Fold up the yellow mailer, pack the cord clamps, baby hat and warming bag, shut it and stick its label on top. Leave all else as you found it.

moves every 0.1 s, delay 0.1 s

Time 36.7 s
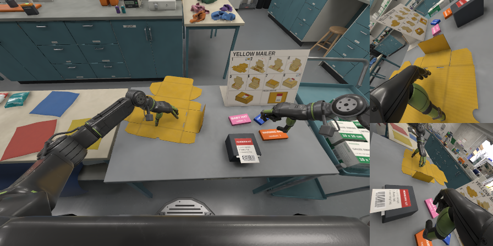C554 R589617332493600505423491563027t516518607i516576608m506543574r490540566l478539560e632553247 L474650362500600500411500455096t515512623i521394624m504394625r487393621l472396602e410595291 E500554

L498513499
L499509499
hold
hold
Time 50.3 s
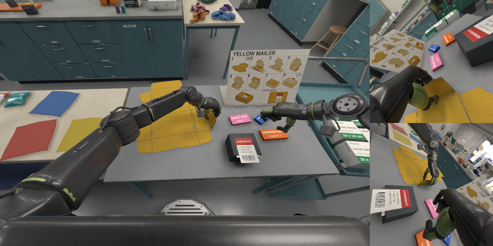C554 R589616332493600505423491563027t516518607i516576608m506543574r490540566l478539560e632552247 L533644366513599504406514469029t515475624i521431625m504431625r487430621l472428609e451583307 E500554

Lr500503500l500503500
Lt500494499i500503500m500502500
Lt500498500i500502500r500502500
Lt501492498i500505499m500503499
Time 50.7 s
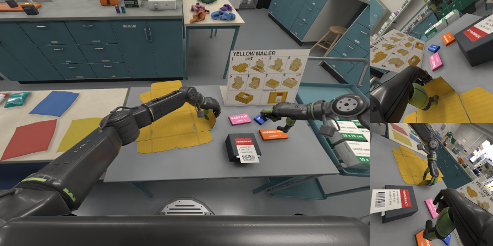C554 R589617332493600505423491563027t516518607i516576608m506543574r490540566l478539560e632552247 L533644366513599504406514469025t515473624i521433625m504432625r487433621l472430609e451583307 E500554

Lt500498501i500503500m500503500r500502500l500503500
Lt500494499i500504499m500502500
Lt499502501i500500501
Lt500493498i500504499m500502499r500501500
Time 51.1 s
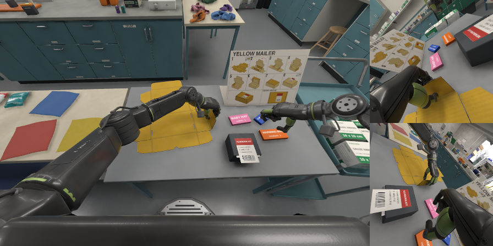C554 R589617332493600505423491563027t516518607i516576608m506543574r490540566l478539560e632552247 L533644366513599504406514469017t515468624i521437625m504435625r487435621l472433609e451583307 E500554

Lt500500501i500501501m500503501r500503500l500502500
Lt500496499i500502499m500501500
Lt501488496i500507498m500504499
Lt500502501i501500500m500501500
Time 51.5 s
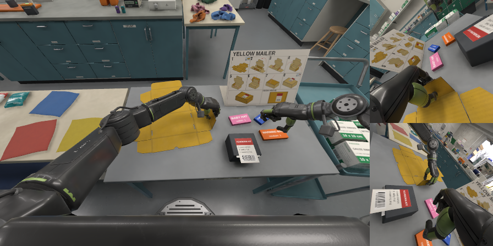C554 R588617332493600505423491563027t516518607i516576608m506543574r490540566l479539560e632552247 L533644366513599504406514469008t516462622i521441624m504438625r487437621l472435609e451583307 E500554

Lt499503502i500500501m500503500r500503500l501503500
Lt500497500i500501500l501501500
Lt502481493i499510497m500505498l500502500
Lt503477491i500512496m500506498
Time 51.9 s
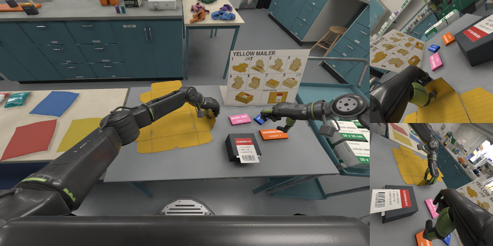C554 R588617332493600505423491563027t516518607i516576608m506543574r490540566l478539560e632552247 L533644366513599504406514469001t515459622i521444624m504441624r487440622l473436609e451583307 E500554

Lt503481491m500505498r501503499
Lt503481491i500510496m500505498r501504498l501503499
hold
Lt503480490i499511495
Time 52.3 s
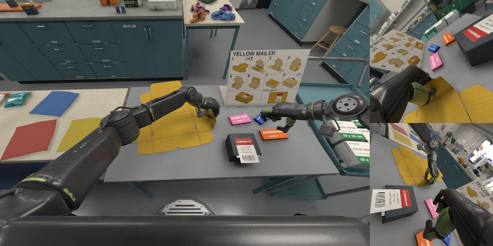C554 R589617332493600505423491563027t516518607i516576608m506543574r490540566l478539560e632552247 L533644366513599504406514469000t516457622i522445624m504443624r488441621l473437609e451583307 E500554

Lt503478490i498513495m501507498r500503499
Ll500501500
L499499499t503478489
Lt503477489i500514494m500507497
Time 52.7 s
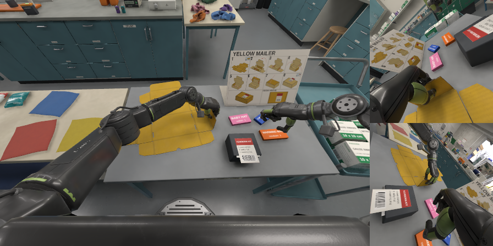C554 R589617332493600505423491563027t516518607i516576608m506543574r490540566l478539560e632552247 L533644366513599503406514469000t515457622i520445624m505443625r488441621l473437609e451583307 E500554

hold
L499498500500499500500
L499496507501493499500
L499494514502486498500e499492504
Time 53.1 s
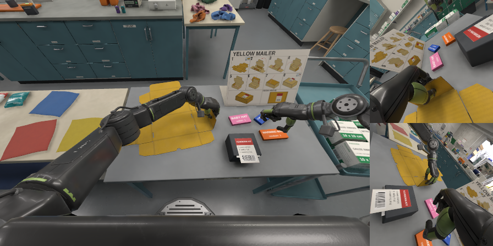C554 R589617332493600505423491563027t516518607i516576608m506543574r490540566l478539560e632552247 L533643368513599504407514466000t516457622i522446624m504443625r488441621l473437609e451583307 E500554

L499494518502482497500e498490504
L498494518502482496500e500493504
L496496516503482495500
L494497514504483495500
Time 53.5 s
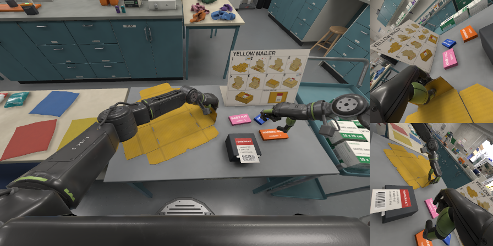C554 R588617332493600505423491563027t516518607i516576608m506543574r490540566l478539560e632552247 L532642376517598511420520444000t516457623i522446624m504443625r488441621l473437609e449580309 E500554

L492498513504483495500
L492499513505483495500
L491499512505482495500
L489499511505482496500
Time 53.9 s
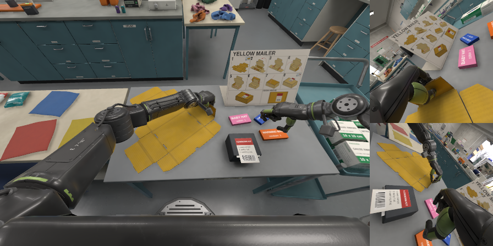C554 R589616332493600505423491563027t516518607i516576608m506543574r490540566l478539560e632552247 L529641382520595522437530428000t516457623i522446624m504443625r488441621l473437609e447583308 E500554

L487499511504482497500
L486499511503482498500
L486498511503482499500
L485498510502482500500
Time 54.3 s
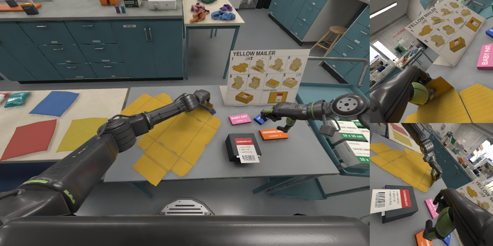C554 R589616332493600505423491563027t516518607i516576608m506543574r490540566l478539560e632552247 L524642387516594531458535416000t516457622i522446624m504444625r488441621l473438609e448591303 E500554

L483499509501482500500
L482499507500482500500e508500499
L480499506500482501500e506494503
L479498505500482501500i498515493m500508496r500502500l501501500e505492505
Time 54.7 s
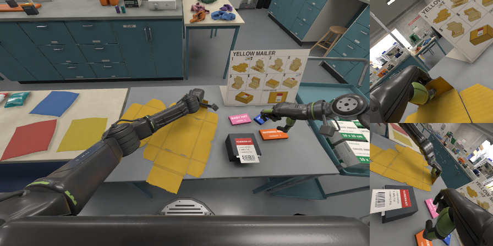C554 R589617332493600505423491563027t516518607i516576608m506543574r490540566l478539560e632552247 L516642391507594534482535408000t516457623i522446624m504443625r488441621l473438609e450592303 E500554

L477498504499482500500e503492505
L475498502497482500500e502490506
L472498501496482501500e501490506
L470498500495483500500t504476488r500503499e500494505
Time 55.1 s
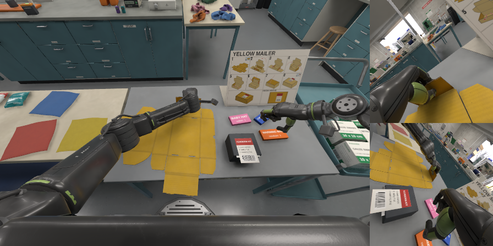C554 R589617332493600505423491563027t516518607i516576608m506543574r490540566l478539560e632552247 L506642392498595531507531405000t516457623i522446624m504444624r488441622l473438609e450588305 E500554

L468498499494483499500e496496503
L466498498493484499500
L466498496493485499500
L466498494494486499500
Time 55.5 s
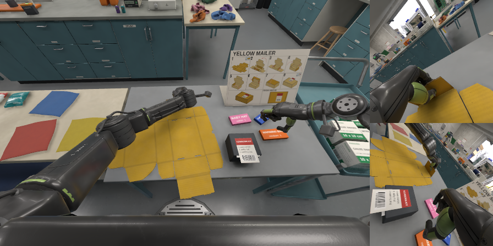C554 R589616332493600505423491563027t516518607i516576608m506543574r490540566l478539560e632552247 L491641391493597521530522407000t516457623i522446624m504444624r487442621l474438609e446587306 E500554

L467498493495487498500
L468499492495487498500
L469498492495487498500
L471498493495489498500
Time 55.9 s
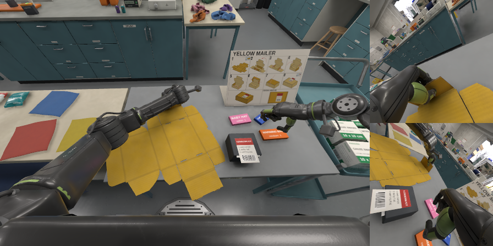C554 R589616332493600505423491563027t516518607i516576608m506543574r490540566l478539560e632552247 L478641388493599513548515413000t516457623i522446624m504444624r487442621l474438609e440588305 E500554

L481498495497493499500
L493499498
L499499499
hold
